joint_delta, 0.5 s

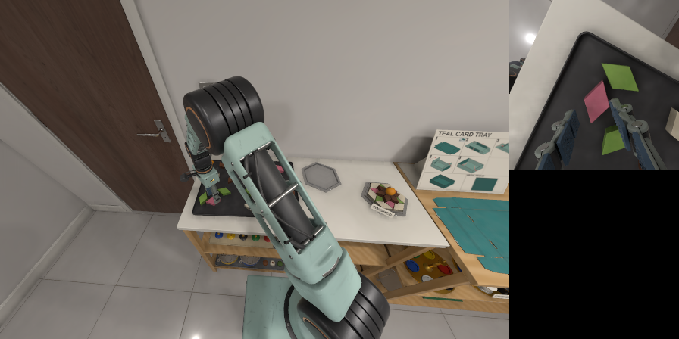R joints -46 45 -6 93 6 42 83, 431 357 65, 0 0 -100, 71 70 0, 47. Torso joints 438. Base. Camera 0 140 714, 68 4 -73, 6 -100 0

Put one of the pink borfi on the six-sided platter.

R495506500487500506505500 B500500500
